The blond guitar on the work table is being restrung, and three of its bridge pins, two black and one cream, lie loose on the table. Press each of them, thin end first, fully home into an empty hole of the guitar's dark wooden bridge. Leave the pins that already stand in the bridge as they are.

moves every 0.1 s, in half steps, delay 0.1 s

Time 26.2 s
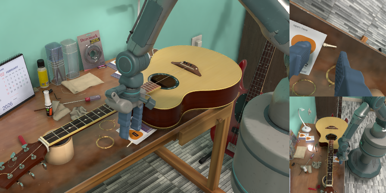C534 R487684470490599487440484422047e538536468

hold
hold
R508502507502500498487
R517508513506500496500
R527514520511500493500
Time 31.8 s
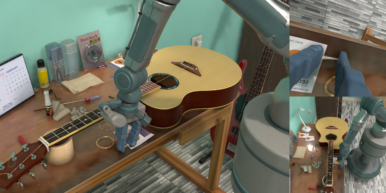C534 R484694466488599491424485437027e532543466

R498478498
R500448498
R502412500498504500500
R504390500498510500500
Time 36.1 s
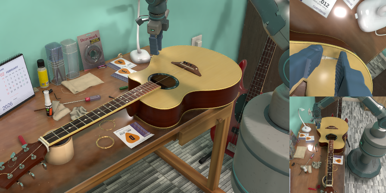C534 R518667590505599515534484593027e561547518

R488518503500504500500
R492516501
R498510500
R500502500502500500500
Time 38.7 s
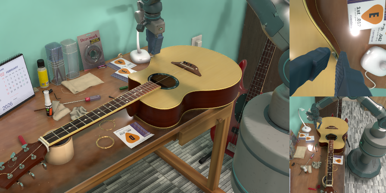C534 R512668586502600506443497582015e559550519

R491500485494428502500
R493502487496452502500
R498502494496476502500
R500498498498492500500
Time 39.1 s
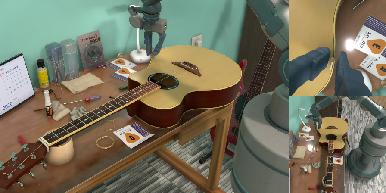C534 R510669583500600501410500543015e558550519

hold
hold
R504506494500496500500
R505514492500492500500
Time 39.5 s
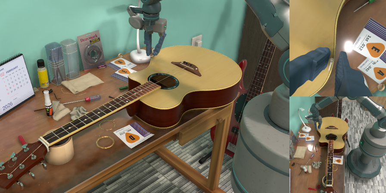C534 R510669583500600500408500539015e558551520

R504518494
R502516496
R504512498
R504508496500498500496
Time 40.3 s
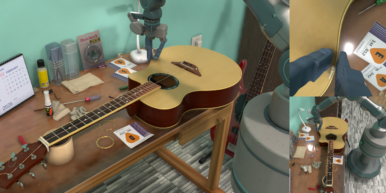C534 R511675582500600500406500535011e558553521

R502502498500500500497
hold
hold
R502498498500502500497
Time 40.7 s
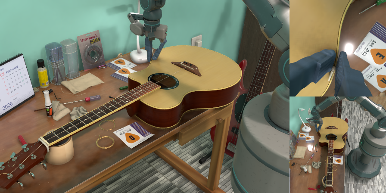C534 R511675582500600500406500535006e557553521

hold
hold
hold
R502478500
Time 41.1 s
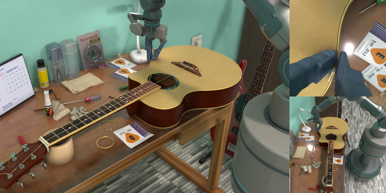C534 R511675582500600500407500536005e557553521

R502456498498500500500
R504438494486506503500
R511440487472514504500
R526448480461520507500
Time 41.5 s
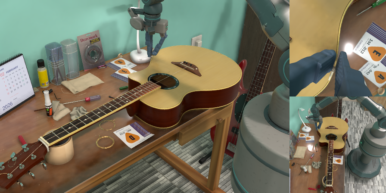C534 R511668582499600496407501537006e559550520

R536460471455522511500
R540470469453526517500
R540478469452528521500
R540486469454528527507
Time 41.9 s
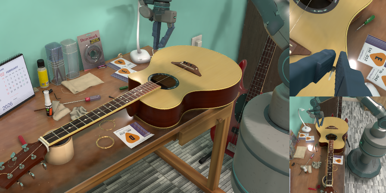C534 R517659577488594468414507550006e567551526

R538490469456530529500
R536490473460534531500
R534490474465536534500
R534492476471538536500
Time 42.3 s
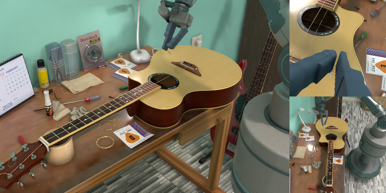C534 R525657571461575447426508566003e579552532

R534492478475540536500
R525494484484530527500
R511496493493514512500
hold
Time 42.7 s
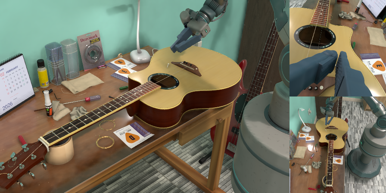C534 R532656567431553451444505583003e591551535

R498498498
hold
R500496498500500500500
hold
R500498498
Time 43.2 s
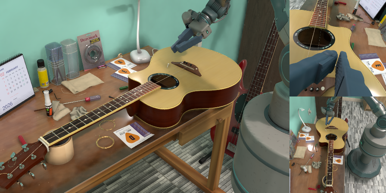C534 R532656567430552451445505584003e591551535

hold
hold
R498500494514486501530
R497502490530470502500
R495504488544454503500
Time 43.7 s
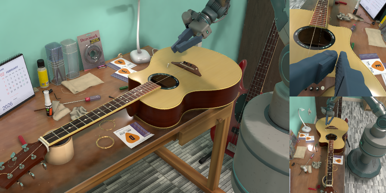C534 R532656567431553451443502582003e591551535

R495506488552444504500
R497506490554436506500
R499504490552434506500
R499504492550432508500
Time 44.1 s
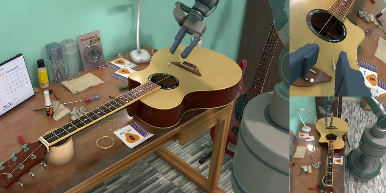C534 R531657565447567449420479556033e585547531

R497504492548432508500
R499504492546430507500
R499502492542428507500
R498502494540428507500
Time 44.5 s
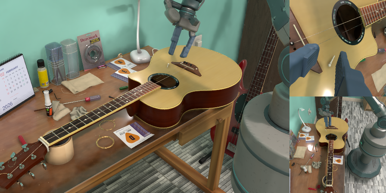C534 R530659563470584456407463493033e579542525

R496502494538428507500
R496502494538424507500
R496502494536422507500
R494504494534424505500
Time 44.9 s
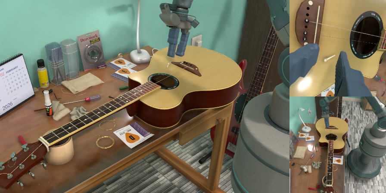C534 R530660562484593467425467443033e574538518

R493506491530430502500
R493512491518454501500
R496518494508480501500
R500514496
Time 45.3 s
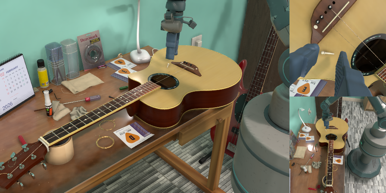C534 R528662561495599484468483407033e571534512

hold
R500498498
hold
hold
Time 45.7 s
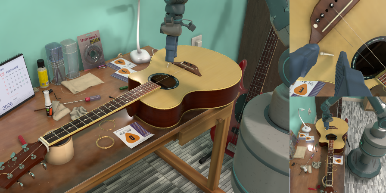C534 R528664561495599485470484406033e570535512

hold
R498504500500496500500
R492510501500490500500
R486520501500484500500
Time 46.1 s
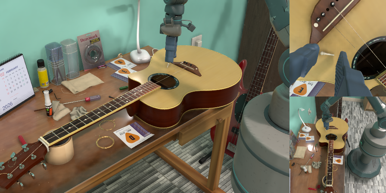C534 R528665561495599485472484405033e570535512

R484524501500482500500
R488524501500488500500
R494518500500494500500
R498514500
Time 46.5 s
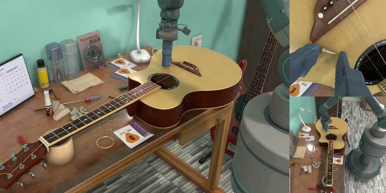C534 R525670561497599484481484403033e566539515

R500508500
R500504498
hold
hold
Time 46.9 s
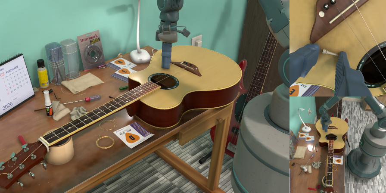C534 R525672562497599485482484403033e565541516

R500502498
R500502498500500500493
hold
hold
R500502498498500502500
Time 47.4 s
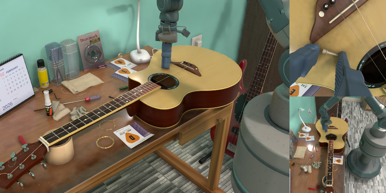C534 R524672562498599485482485403029e565541515

hold
hold
R502478500
R500460504500506498500
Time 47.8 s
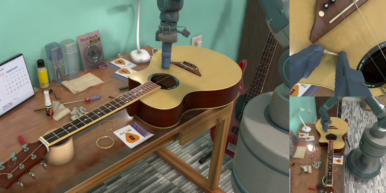C534 R524672562497599484482484403027e565541516

R497460516502536494500
R492474527505570488500
R492488531507588486500
R492494529507592488500
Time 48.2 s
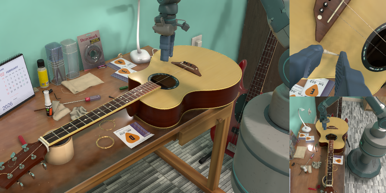C534 R524666565498599487458487410027e567539514

R494498528509592489500
R494496528509594491500
R492498523511594493500
R494498524510594495500
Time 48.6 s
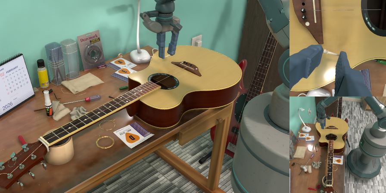C534 R522665572500600494407498465027e565540515

R494498522510594497500
R494498524510594497500
R494498524512594499500
R494498524512594501500
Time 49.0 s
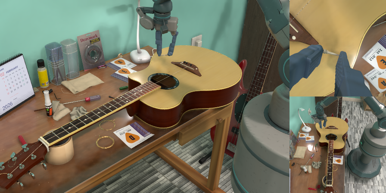C534 R521665577502600501405502532027e564542515

R494498522512594503500
R492498523512594505500
R492498525514596507500
R492498527513596509500
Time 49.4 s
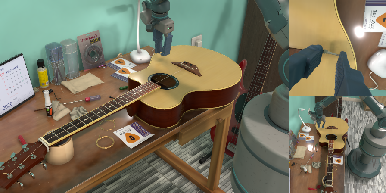C534 R519666582503600507440497580027e563543516

R494498530513592511500
R492500529513586511500
R494508526509568509500
R495518516506548506500
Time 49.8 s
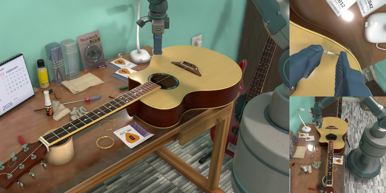C534 R517666589504599515510485598027e562545517

R499514508504524504500
hold
hold
R500496500500500500500
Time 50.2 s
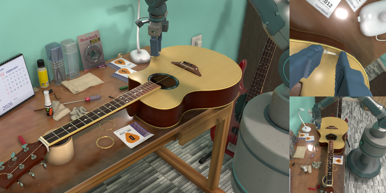C534 R517669591504599516525484595027e560548519

R500498500
hold
hold
hold
R500506498
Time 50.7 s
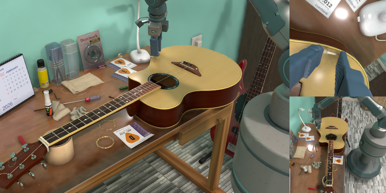C534 R517669591504599516525484595027e560548519

R500512498500502500500
R500514498
R500508498
hold
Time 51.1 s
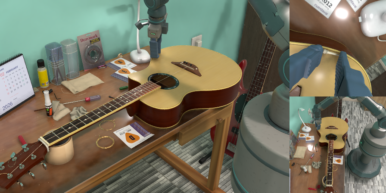C534 R517672591504599516526484595027e560549519

R502500498
hold
R502498498500500500506
hold
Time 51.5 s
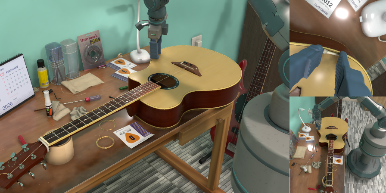C534 R517672591504599516526484595027e560549520

hold
R500500498
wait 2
R500486500500498500500
R500474498500490498482
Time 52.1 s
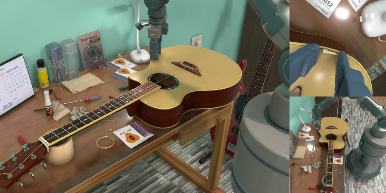C534 R517672591504599515526484595033e560549520

R495474492496462496500
R489486483491432491500
R485494483489418491500
R485496483488416493500
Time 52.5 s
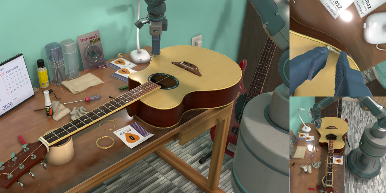C534 R516668589504599513499487599015e560548519

R489498483488414493500
R489498483488410495500
R487500481490410497500
R487498481490416499500
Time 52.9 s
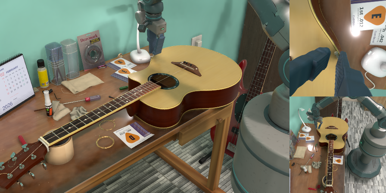C534 R513668586502600506440497580015e559549519

R489502483492434501500
R491504489494456502500
R496502494498478500500
R498498498500492500500
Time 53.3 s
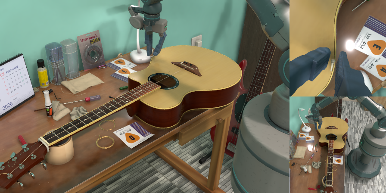C534 R510669583500600501411500545015e558550519

R500496498
hold
hold
hold
R504504500500496500500
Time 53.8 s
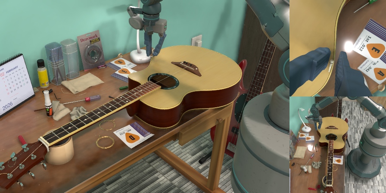C534 R510669583500600500408500539015e558550519

R506512500500492500500
R506516500
R502516500
R502512498
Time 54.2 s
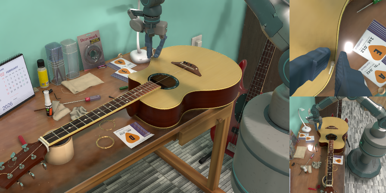C534 R511672583500600500407500536015e558552520

R504508496500500500497
R504506496
R504506498
R502506498
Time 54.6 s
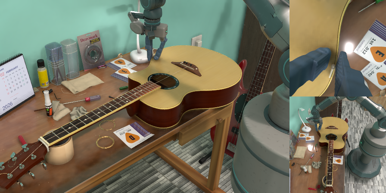C534 R511674583500600500407500536012e558553521

hold
R502502498500500500496
hold
hold
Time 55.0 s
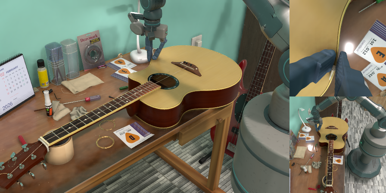C534 R511675583500600500407500536006e558553521

R502500498500500500497
hold
hold
hold
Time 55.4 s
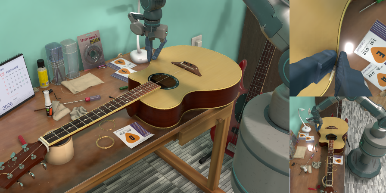C534 R511675583500600500407500536005e558553521

R502482500
R500464498498502500500
R500450498492504501500
R502450494484506501500
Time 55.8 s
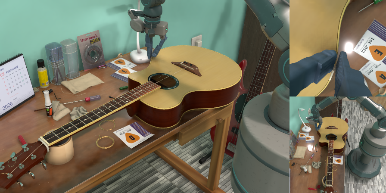C534 R511671583500600499407500537005e558551520

R511456491478510502500
R517462483471514506500
R524470480469516508500
R526476480469514508500
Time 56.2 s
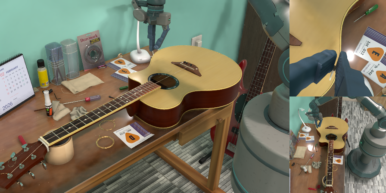C534 R513663581497599485410504543005e562551522

R526484478469514510500
R524486478471516512500
R524488480471518512500
R524490480471518514500
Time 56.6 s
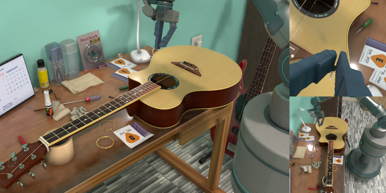C534 R518659576485592463415507553005e567552527

R524492480473518516500
R524492480475518518500
R521492484477520518500
R519494485477520518500
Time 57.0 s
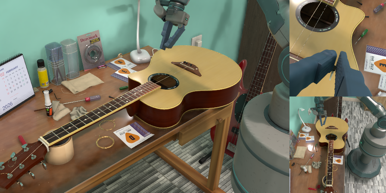C534 R523658573468580450422508562005e574553531

R519494483478520520500
R519494483480522521500
R519492485482524521500
R519494485484524521500
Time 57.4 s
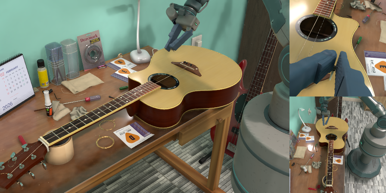C534 R527657570449566445432508573005e582553534

R519494485484524521500
R519494485486524523500
R521494488488526523500
R521494488490528521500
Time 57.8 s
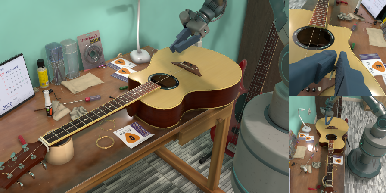C534 R530656567432553449443506582005e590552536

R521494488493528519500
R521496488495528520500
R523496488495528520500
R525494488497530520500
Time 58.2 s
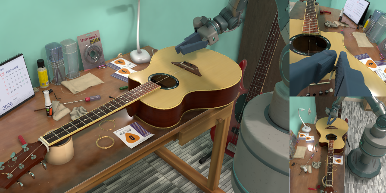C534 R535655565414537465463503593005e597551536

R525494488497530518500
R527494488499530516500
R529496486501530516500
R531496484501528514500
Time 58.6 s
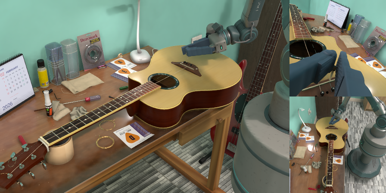C534 R541655563404525485485501599005e604550537

R533500484501524512500
R531502484501520508500
R523512488500512504500
R513520491
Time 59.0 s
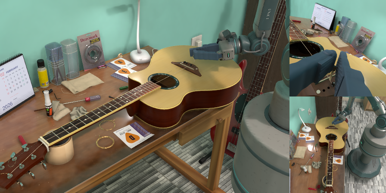C534 R547655560402518501501500600005e611551537

R504516494
R500506496500498500500
hold
hold
